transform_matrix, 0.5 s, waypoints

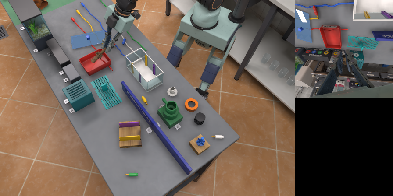R 535 -233 181, 35 -28 -89, 17 96 -24, 11. Base. Camera 1028 313 963, -41 -29 -86, -56 83 -1
matrix: -0.920 0.166 0.354 0.535 0.064 0.957 -0.283 -0.233 -0.386 -0.237 -0.891 0.181; gripper: 0.011
base: 0.000 0.000 0.000

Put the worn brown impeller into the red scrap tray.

matrix: -0.603 0.755 0.258 0.524 0.690 0.656 -0.306 -0.303 -0.400 -0.006 -0.916 0.135; gripper: 0.000
